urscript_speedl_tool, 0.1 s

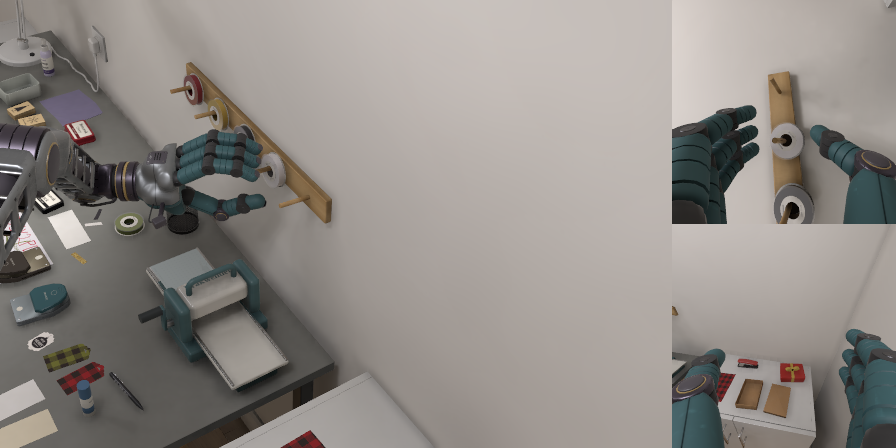R 74 963 429, 73 22 64, 67 -7 -74, 202, tips 0 -119 232, 37 116 235, 0 116 235, -37 116 235. L -130 1157 1450, 100 -7 -4, 7 98 16, 90, tips 0 61 231, 37 -58 234, 0 -58 234, -37 -58 234. Camera 1539, 3 66 75, 100 -4 0

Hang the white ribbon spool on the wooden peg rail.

speedl(in_tool([0.000, 0.001, -0.004, 0.00, 0.00, 0.00]), a=5) # right
rq_move(0) # right
set_thumb([0.000, 0.000, 0.000]) # right
set_index([0.000, 0.000, 0.000]) # right
set_middle([0.000, 0.000, 0.000]) # right
set_ring([0.000, 0.000, 0.000]) # right
speedl(in_tool([0.096, -0.041, -0.134, 0.00, 0.00, 0.00]), a=5) # left
rq_move(116) # left
set_thumb([0.000, 0.064, 0.000]) # left
set_index([0.000, -0.053, 0.000]) # left
set_middle([0.000, -0.053, 0.000]) # left
set_ring([0.000, -0.053, 0.000]) # left
